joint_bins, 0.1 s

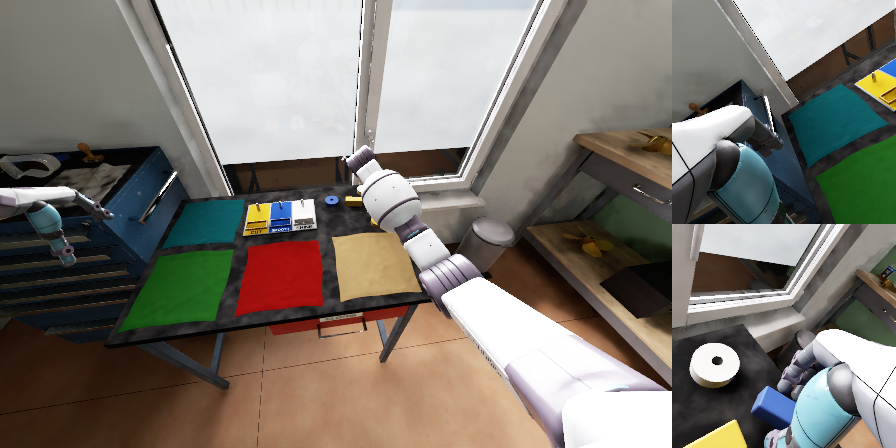R joints 70 15 -25 68 -8 -99 75, 900 -310 827, -1 0 -100, 40 -92 -1, 50, tips 21 23 153, 30 93 155, 6 93 155. L joints 40 64 2 112 59 -80 19, 659 509 1031, 0 0 -100, -100 0 0, 119, tips 21 13 152, 30 -130 154, 6 -130 154. Torso joints 465. Base. Head -10 45. Camera 204 -14 1426, 70 -12 -71, -17 -99 0

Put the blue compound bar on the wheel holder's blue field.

128 128 128 128 128 128 128 102 128 130 128 128 127 128 128 125 128 128 128 128 128 128 128 128 255 128 128 128 128 128 128 128 128 128 128 128 128 128 128 128
